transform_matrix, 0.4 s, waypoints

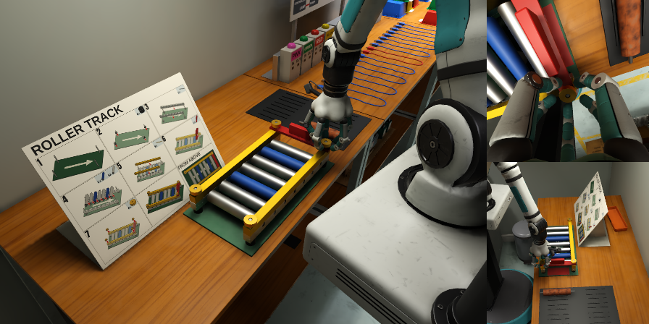R 424 -193 87, 0 0 -100, -90 -44 0, 42, tips 0 -29 146, 28 -9 147, 18 23 146, -17 23 146, -27 -9 146. Base. Camera -41 501 662, 60 -50 -63, -65 -76 -1
matrix: 0.440 -0.898 0.001 0.424 -0.898 -0.440 -0.001 -0.193 0.002 -0.001 -1.000 0.087; gripper: 0.042; thumb: 0.000 -0.029 0.146; index: 0.028 -0.009 0.147; middle: 0.018 0.023 0.146; ring: -0.017 0.023 0.146; little: -0.027 -0.009 0.146
base: 0.000 0.000 0.000

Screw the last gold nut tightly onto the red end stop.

matrix: 0.438 -0.899 0.000 0.427 -0.899 -0.438 -0.001 -0.197 0.001 0.001 -1.000 0.104; thumb: 0.000 -0.030 0.147; index: 0.027 -0.009 0.147; middle: 0.018 0.024 0.147; ring: -0.016 0.024 0.147; little: -0.027 -0.010 0.146
